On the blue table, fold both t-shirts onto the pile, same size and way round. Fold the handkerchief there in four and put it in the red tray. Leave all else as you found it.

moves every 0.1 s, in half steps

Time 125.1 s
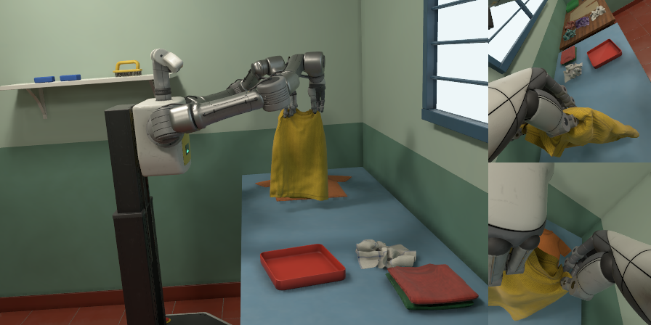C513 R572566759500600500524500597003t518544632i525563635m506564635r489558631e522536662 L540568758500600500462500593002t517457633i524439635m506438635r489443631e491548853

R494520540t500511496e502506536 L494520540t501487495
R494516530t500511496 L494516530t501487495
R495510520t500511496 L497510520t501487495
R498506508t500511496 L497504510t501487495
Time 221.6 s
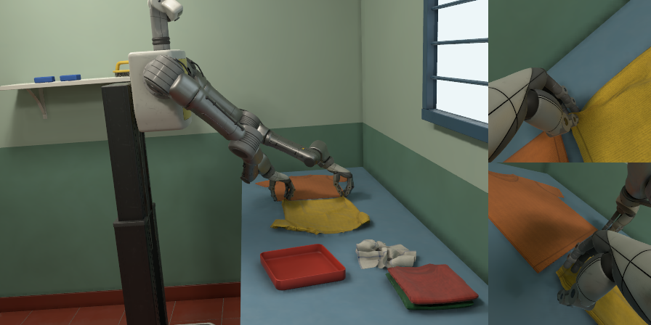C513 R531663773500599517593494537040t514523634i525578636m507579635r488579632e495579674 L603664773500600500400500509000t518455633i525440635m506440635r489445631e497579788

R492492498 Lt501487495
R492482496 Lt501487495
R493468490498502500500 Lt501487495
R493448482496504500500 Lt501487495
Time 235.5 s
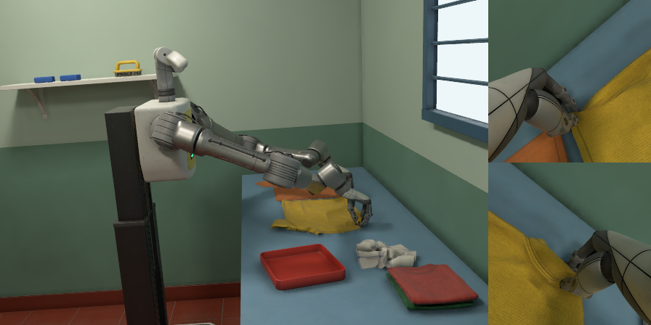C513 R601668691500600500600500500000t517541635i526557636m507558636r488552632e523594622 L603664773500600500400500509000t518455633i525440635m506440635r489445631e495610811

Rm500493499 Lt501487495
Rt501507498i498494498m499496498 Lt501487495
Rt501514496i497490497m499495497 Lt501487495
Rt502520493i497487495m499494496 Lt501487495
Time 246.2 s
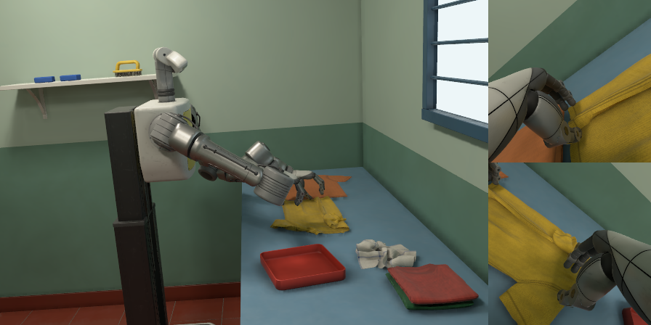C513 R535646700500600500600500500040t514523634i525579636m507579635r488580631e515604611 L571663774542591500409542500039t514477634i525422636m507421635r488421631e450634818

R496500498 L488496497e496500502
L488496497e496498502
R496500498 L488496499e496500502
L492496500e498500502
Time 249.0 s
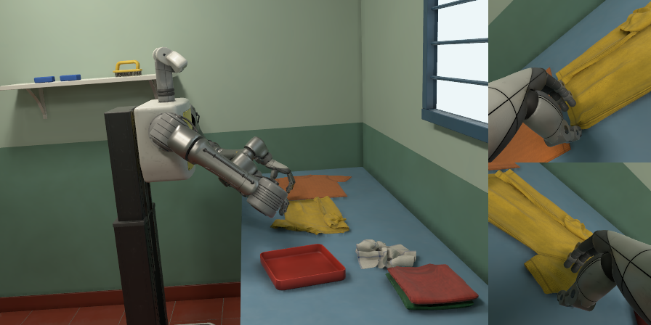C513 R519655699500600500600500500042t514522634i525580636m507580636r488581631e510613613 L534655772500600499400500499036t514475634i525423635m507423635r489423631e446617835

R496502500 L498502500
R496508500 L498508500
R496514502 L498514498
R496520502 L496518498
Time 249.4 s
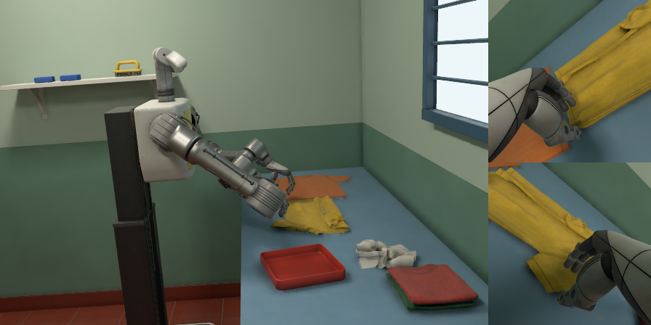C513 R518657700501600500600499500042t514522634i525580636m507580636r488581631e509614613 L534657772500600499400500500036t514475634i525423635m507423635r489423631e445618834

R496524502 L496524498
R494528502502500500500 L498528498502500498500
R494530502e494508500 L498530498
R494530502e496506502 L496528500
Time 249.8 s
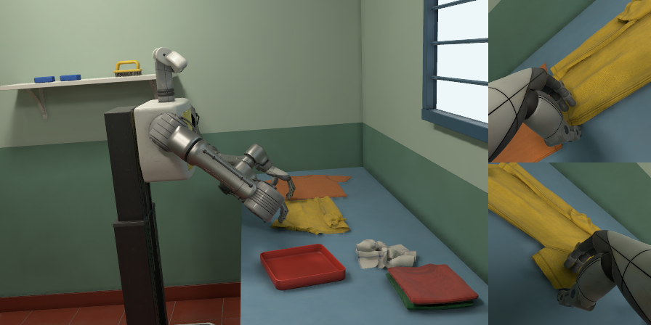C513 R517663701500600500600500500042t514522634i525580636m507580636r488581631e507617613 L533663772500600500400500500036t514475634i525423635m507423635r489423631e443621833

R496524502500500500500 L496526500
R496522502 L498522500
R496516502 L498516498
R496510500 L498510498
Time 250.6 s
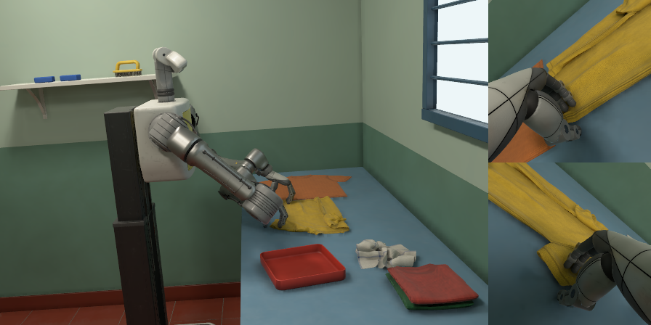C513 R517668701501600500600499500039t514523634i525578636m507578635r488577631e506619614 L533668772501600500400501500033t515473634i525424635m507424635r489425631e441623831

R504500498t500502500i500497500m500498500r500498500 L502502498t500498500i500503500m500502500r500502500
R504500498t501503501i500496500m500496501r500498500 L502502498t500498500i500501500m500501500r500502500
R504500498t500502501i500497501m500496501r500498500 L502502500t500495499i500503499m500502500r500503500
R504500498t501503500i500496500m500496500r500496500 L502500500t500499500i500502500
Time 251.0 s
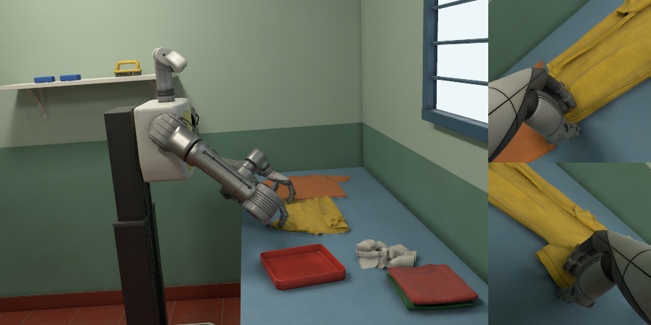C513 R518668701500600500600500500030t515527634i525573636m507574635r488574631e506618614 L534668772501600500400501500025t516468634i525428635m507427635r489429631e442623831

Rt500501500i500499500m500499500r500496500 L504500498t500498500i500503500m500504500r500503500
R504502498t500506499i500497499m500498500r500494500 L504500498t500498501m500504501r500503500
R504500498t500501500i500498500m500500501r500499500 L502500500i500503501
R504500498t501504500i500496500m500497501r500497500 L502500500t501496501m500504501r500504500
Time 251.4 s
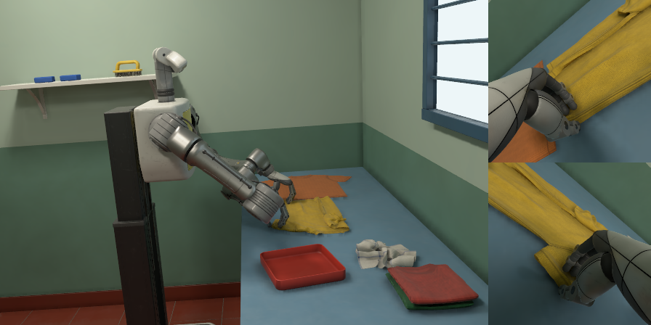C513 R519668702500600500600500500024t515530634i525570635m506571635r488569631e506618614 L535668772501600500400501500019t516466634i525432635m507431635r489432631e443623831

R504500498t500503501m500496501r500497500 L502500498i500503501m500504500
R504500498t501504500i500496500m500496500r500495500 L502502498t500495499i500502500m500501500r500504500
R504502498t501504500i500496500m500496500r500496500 L502502498t501488496i499506498m500503498r500505500
R502502498t501506500i500496500m500496500r500496500 L502502498t502482494i499509497m500505498r500505500
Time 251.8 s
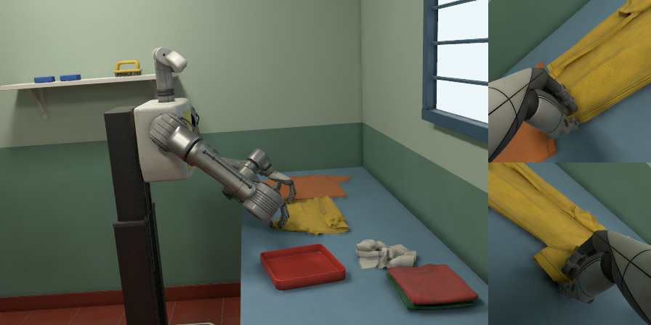C513 R521668702500600500600500500014t516534634i525565635m506565635r488565631e507618614 L536668772501600500400501499006t517458633i524437634m506435634r489437632e443623830

R502502498i500496500m500496501r500497500 L502502498t501484494
R502502498t501505500i500496500m500496501r500496500 Lt500490497
R502502498t501505499i500496500m500496500r500495500 L500500498t500492497
Rt501506500i500496500m500495500r500495500 L502500498t500492497m500501500
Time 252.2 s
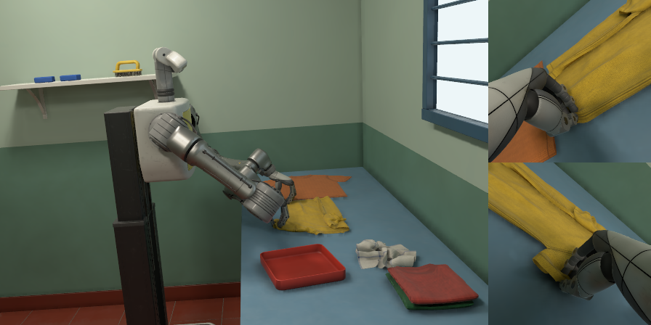C513 R522668702500600500600500500004t517540634i525560635m506560635r488560631e507618613 L537668772501600500400501500000t518453632i524439634m506439633r489440631e444623830

R500502498i500495500m500496500r500495500 Lt500492497i499506498r500501500
Rt501505500i500495500m500496500r500495500 Lt500492497m500501500
Rt501507499i500494500m500495500r500495500 Lt500491497m500501500
Rt501506499i500494499m500495500r500495500 Lt500491496
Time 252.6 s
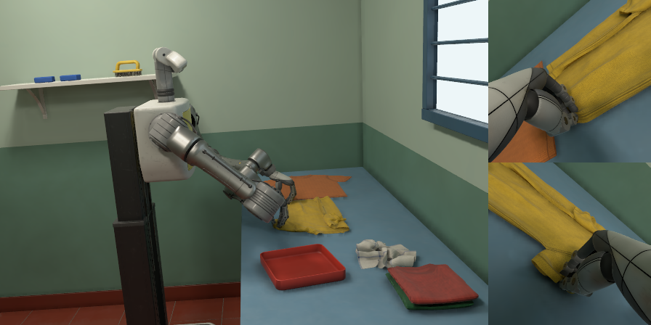C513 R522668702500600500600500500000t517541636i525557636m507557636r488554632e507617613 L537668772501600500400501500000t518453632i524439634m506439633r489441631e444623830

R496504498t501505499m500499500 Lt500491496m500501500
Rt502513496i499494497m500497498 Lt500491496
Rt502520493i497491496m500496497 Lt500491497
Rt503524491i497489495m499494497 Lt500491497m500501500
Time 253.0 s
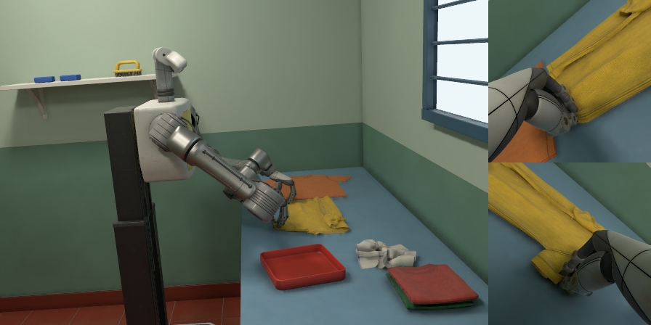C513 R522668701500600500600500500000t517542635i525556636m507557635r488551632e507617613 L537668772501600500400501500000t518453632i524439634m506440634r489441631e444623830

Rt503523492 Lt500491497
Rt503523492 Lt500491496i499507498r500501500
Rt503522492 Lt500491496m500502499
Rt503522492 Lt500491496
Rt503522492 Lt500490496
Rt503522492i496488496 Lt500490496
R500500498500500502500t503522492 Lt500490496
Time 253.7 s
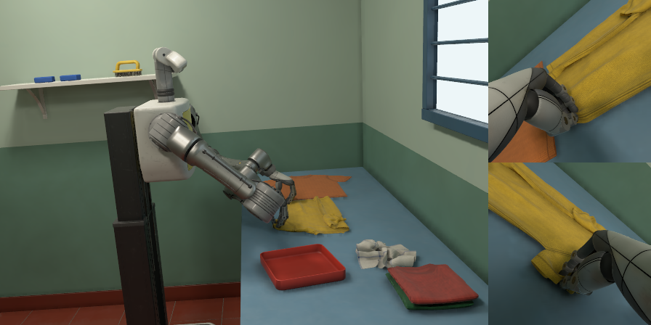C513 R522668701500600500600500500000t517542635i526556636m506557635r488551632e507617613 L537668772501600500400501500000t518453632i524439634m507440633r489442631e444623830

R502496498t503522492 L500498500500502502500t500490496
R506488498500500502500t503522492e510486499 L502494500t500490496
R510478497500500504500t503522492e514480497 L502490498502500504500t500490496
R514470497t503522492e514478497 L504486498502500504500t500490496
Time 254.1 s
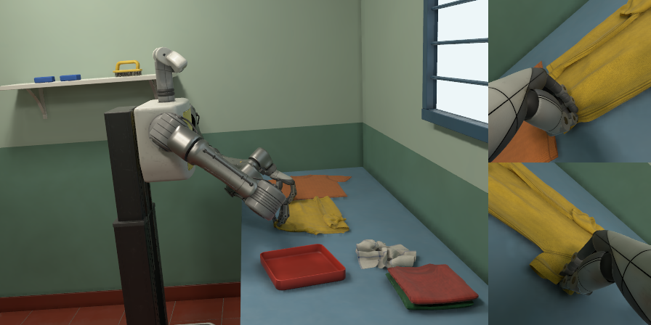C513 R523666701498600500600502500000t517542636i525556636m506556635r488551632e509615613 L538668772499600500400499500000t518453632i524439634m507440633r489442631e446622831

R518466497500500504500t503522492e514478497 L506482498500500506500t500490497
R522464499500500506500t503522492e516476497 L508480498500500506500t500490497
R524464499502500506500t503522492e516476497 L510478499500500506500t500490496
R526466498502500506500t503522492e516474497 L510478497500500506500t500490496i499508498m500502500r500501500
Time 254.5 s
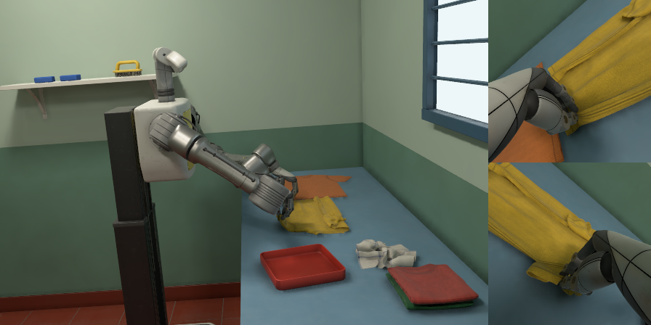C513 R528659701494600500600506500000t517542636i525556636m506556635r488551632e512610613 L539664773495600500400495500000t518452632i524438635m507440634r489442631e450620831

R526466496500500506500t503522492 L510480497502500506500t500490496
R526468498500500506500t503522492 L512480497502500506500t500490496e532482502
R528470498500500506500t503522492 L514480499500500506500t500489496i499509497m500503499r500501500
R530472498500500506500t503522492 L516480499500500508500t501489496r500501500
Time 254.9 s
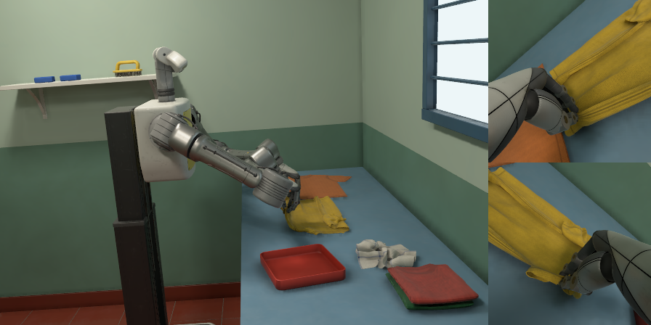C513 R534652701489599500599511500000t517542636i525556636m506556635r488551632e515605612 L542660772490600500400490500000t518452632i525439635m507441634r489443631e456617832

R532472498502500508500t503522492 L518480499500500508500t501489496
R534474498502500508500t503522492 L518480499502500508500t501489496r500501500
R530478496500500506500t503522492 L516482497502500506500t501489495
R526482498500500504500t503522492 L514484497500500504500t501489495i498509497m499503499
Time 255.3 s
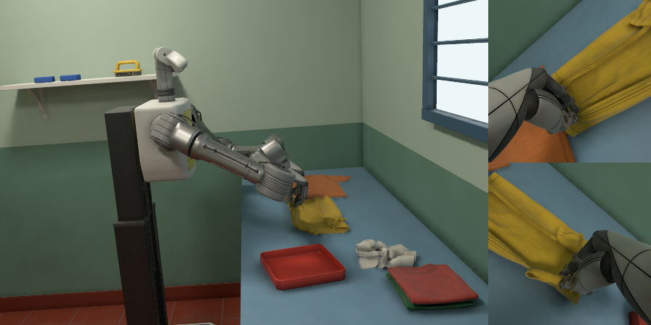C513 R541647701484599500599516500000t517542636i525556636m506556635r488551632e517600612 L546657772484599501401484500000t518452633i525440635m507441634r489444631e463614831

R518486497t503522492 L510486499500500504500t501489495
R510490499500500502500t503522492 L506490498t501488496
R504494498t503522492 Lt501488496
Rt503522492 Lt501488495
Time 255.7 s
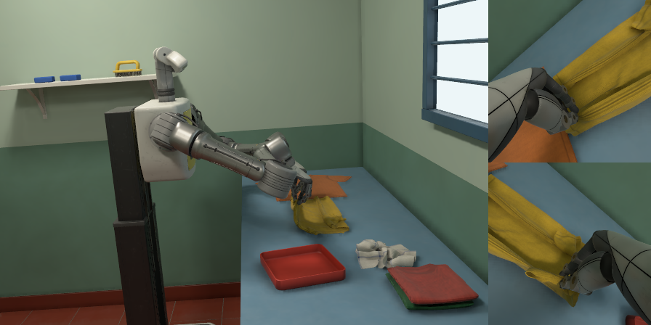C513 R544645701482598500598518500000t517542636i525556636m506556635r488551632e518598612 L548655772482598500402482500000t518452633i525440635m506441634r489444631e465613831

Rt503522492 Lt501488495m500503499r500501500
Rt503522492 Lt501488495
Rt503522492 Lt501488495
Rt503522492 Lt501488495
R504500498502500502500t503522492 L502498498500500502500t501488495m500503499
R510502499502500504500t503522492 L506498498500500504500t501488495
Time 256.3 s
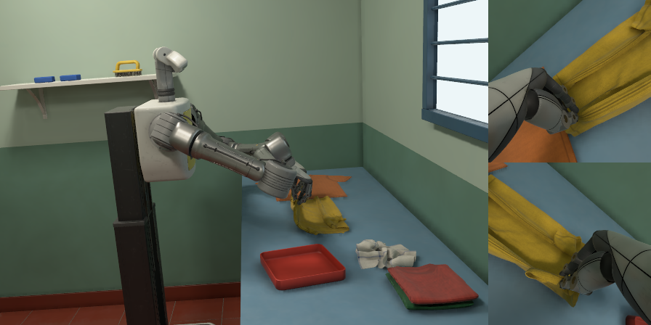C513 R544645701481598500598519500000t517542636i525556636m506556635r488551632e518598612 L548655772482598500402482500000t518452633i525440635m506442634r489445631e466613831

R520504497500500506500t503522492 L510500499500500506500t501488495
R526504498500500508500t503522492 L514502499502500508500t501488495
R532508498501500510500t503522492e508488506 L518502501501500510500t501488495
R536510498501500510500t503522492e508488506 L520502499499500512500t501488495i498510496
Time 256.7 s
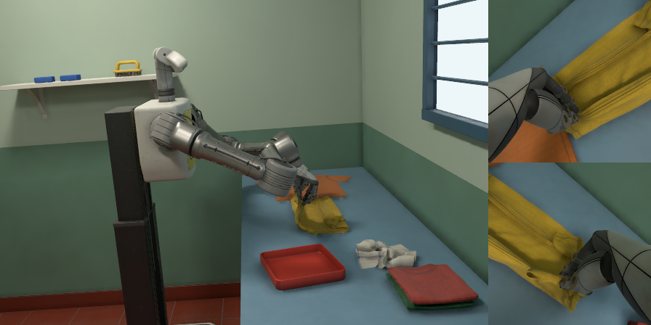C513 R550647701475597500597525500000t517542636i525556636m506556635r488551632e519597613 L551656773476597500403476500000t518452633i525440635m506442635r489445631e470612829

R536512496501500512500t503522492e507492510 L520504497499500512500t501488495
R534514498501500512500t503522492e505496510 L520504499501500512500t501488495
R532516498501502510500t503522492 L520506499501498512500t501488495
R530518498501500510500t503522492 L518508499501500512500t501488495
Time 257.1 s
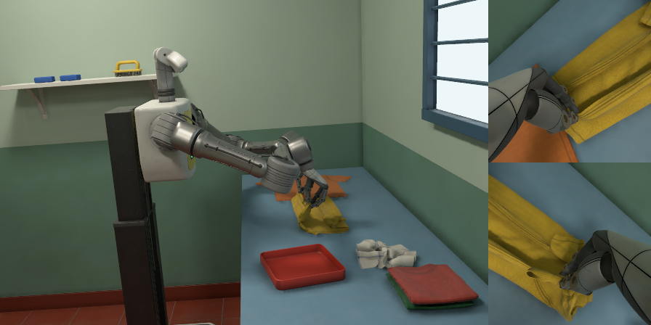C513 R557650701466594500594534500000t517542636i525556636m506556635r488551632e521596616 L555657773467594500406467500000t518452633i525440635m506442635r489445631e477611826

R528520498499500510500t503522492 L516510499499500510500t501488495
R528522498500500508500t503522492 L516510499499500510500t501488495
R526526498502500508500t503522492 L514514499501500510500t501488495
R524530495502500508500t503522492 L514514497502500508500t501488495
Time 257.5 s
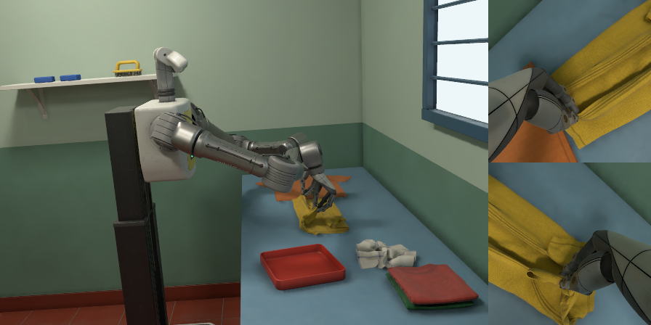C513 R563655701459591500591541500000t517542636i525556636m506556635r488551632e521596619 L559660773459591500409459500000t518452633i525440635m506442635r489445631e482611823

R520528495502500508500t503522492 L512516499500500508500t501488495
R518526497500500508500t503522492 L510516499500500508500t501488495
R512520499500500506500t503522492 L508512498t501488495
R508514498t503522492 L504508498502500504500t501488495
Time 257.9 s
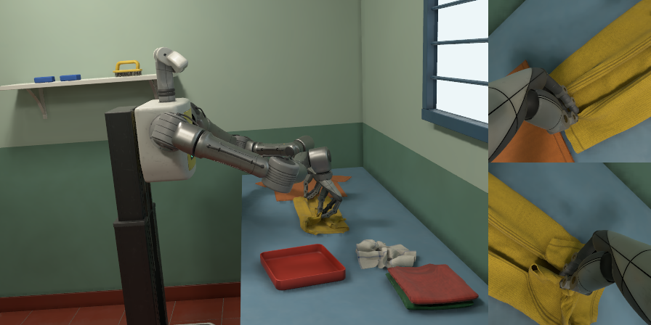C513 R567661701454589500589546500000t517542636i525556636m506556635r488551632e522597623 L561664773454589500411454500000t518452633i525440635m506442635r489445631e486611820

Rt503522492 L502502500t501488495
Rt503522492 Lt501488495
Rt503522492 Lt501488495
R498498498t503522492 Lt501488495
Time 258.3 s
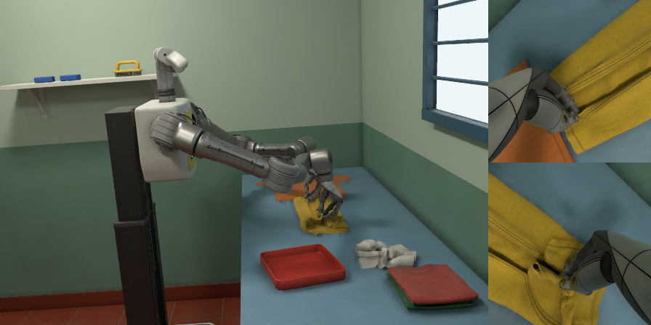C513 R568662701454589500589546500000t517542636i525556636m506556635r488551632e521598624 L562664773453588500412453500000t518452633i525440635m506442635r489445631e487611819

Rt503522492 Lt501488495
Rt503522492 L498498498t501488495
R502498498t503522492 L500498498t501488495
R508498498t503522492 L502498498t501488495
R514498499t503522492 L504498498t501488495
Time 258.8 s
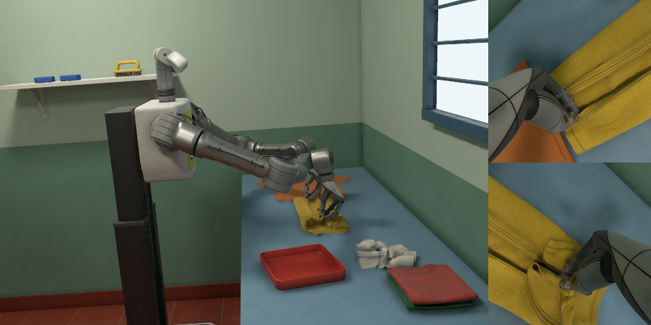C513 R569662701454589500589546500000t517542636i525556636m506556635r488551632e522598624 L562664773453588500412453500000t518452633i525440635m506442635r489445631e487611819

R514498499500500502500t503522492 L504498498t501488495
R512496499t502517494i499492497m501498499r500504500 L504494498t500492496i499506497m500500499r500497500
R508492498t500501497i500505499m501508500r500513501 L504492496t498506500i500496499m500492500r500490500
R506490496t498487499i500517501m501515500r500526502 L504490496t497519501i500487500m501485501r500484500
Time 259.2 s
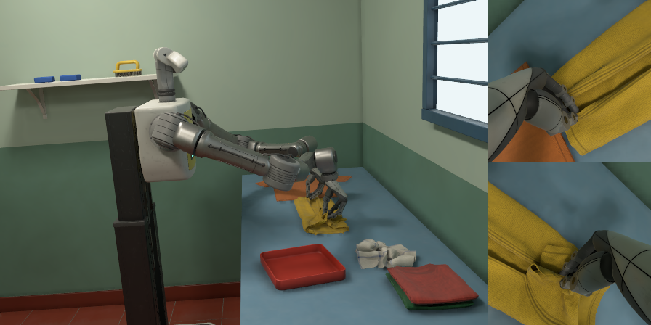C513 R572662701453588500588547500000t517543634i525558636m507560635r488559632e522597626 L564664773453588500412453500000t518454632i525438634m506438634r489439631e488611818

R504490496t497483499i500519500m500515500r500519500 L502490498t496522502i500485501m500484501r500482500
R504490496t497482500i500517499m500514500r500509498 L502490498r500489500
R504490498t499492500i500507499m500507501r500504498 L504488498r500494500
R504490498m500504500 L504488498m500499500r500498500
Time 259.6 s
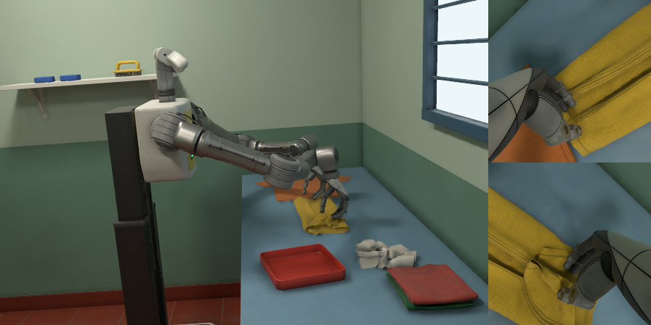C513 R574660701453588500588547500035t514525634i525576635m507576635r488574631e523595627 L565662773453588500412453500033t515474634i525424636m506424635r489425631e489610818

R504490498m500501500 L504490498
R506490498i500499500 L504490498
R506490498 L504490498
R504490498 L504490498
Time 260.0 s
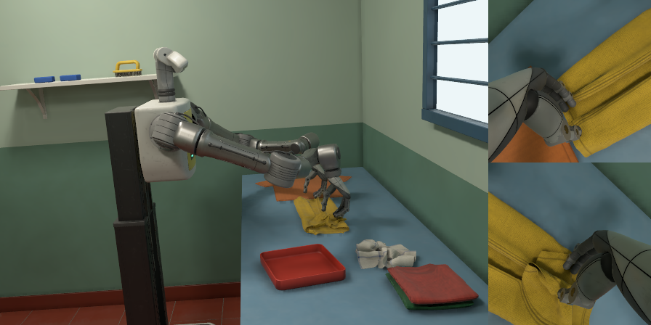C513 R575658701453588500588547500034t514525634i525576636m507576635r488576631e523594627 L566660773453588500412453500034t514475634i525424636m506424635r489424631e490609818

R504490498 L502490498
R502488498500498496500t500499500i500501500m500501500r500501500 L502488498500502498500t500501500i500499500m500499500r500499500
R498486500502496494500 L502486500498506496500
R494482502502490492500 L504480500498512492500r500499500
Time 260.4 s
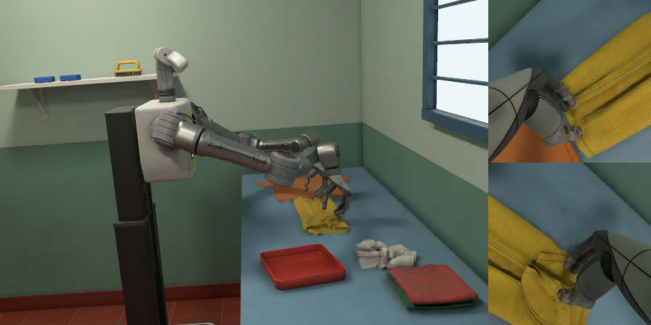C513 R576656701455589500589545502036t514525634i525576636m507577635r488577631e524593627 L567658773455589501411455503036t514475634i525424636m506424635r489423631e491608818

R490476501503486490500e503488486 L504476500497516488500
R488470505503484488500 L506470500497522486500
R487468509503482484500 L508468500497524484500
R485470513503480484500 L508468500497526484500
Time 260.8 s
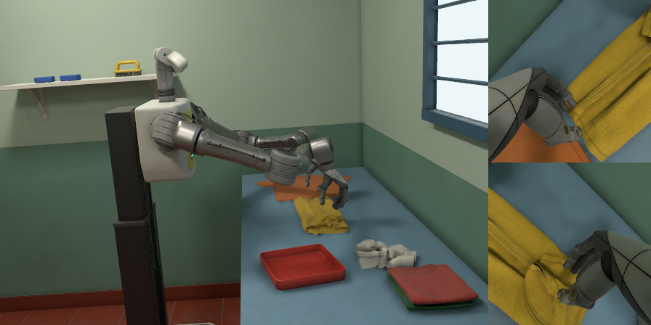C513 R574650703465594496592535515036t514525634i525577636m507577635r488577631e524591623 L570652774465594506408465518036t514475634i525423636m506423635r489423631e489606821

R483472517501478484500 L508472502495526484500
R483474517501480484500 L508476500495526484500
R483480519503480484500 L508480500497524484500
R487488513503486490500 L504486500497518488500
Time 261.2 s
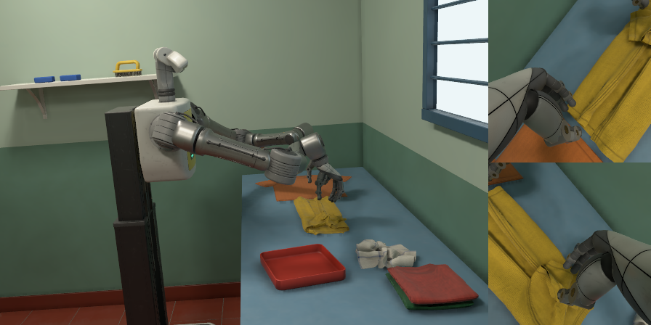C513 R571646707477597493593524529036t514525634i525577636m507577635r488577631e524590620 L572648774478597509410476536036t514475634i525423636m506423635r489423631e486604825

R494494506502494496500
hold
hold
R498500498500500500500
hold
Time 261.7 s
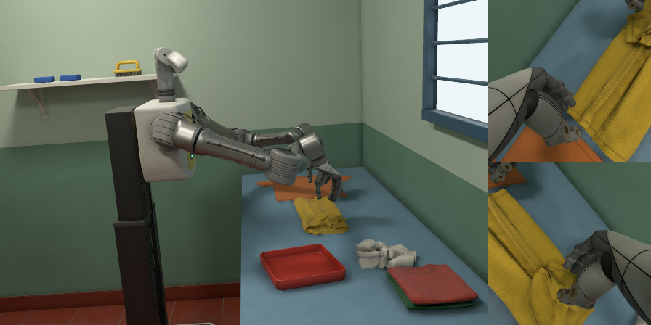C513 R571646707478597493592523530036t514525634i525577636m507577635r488577631e524590620 L573648774479597508410477538036t514475634i525423636m506423635r489423631e485604825

R494498502500496498500t500498500i500502500m500502500r500502500 L500498498500504498500t500502500i500498500m500498500r500498500
R489494511502486494500 L504498500498514494500
R483494521505476490500 L506496500496522492500
R478494531505472490500 L508496502496526494500
